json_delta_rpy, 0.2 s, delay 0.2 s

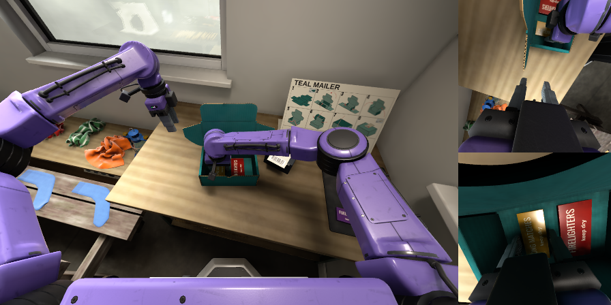R 518 42 22, 17 0 -98, 0 -100 0, 58. L 559 196 239, -1 -13 -99, -100 0 1, 33. Base. Head 0 52. Camera 125 0 635, 62 0 -79, 0 -100 0

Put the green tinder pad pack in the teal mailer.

{"right": {"position": {"x": -1.4, "y": 0.1, "z": 16.1}}}
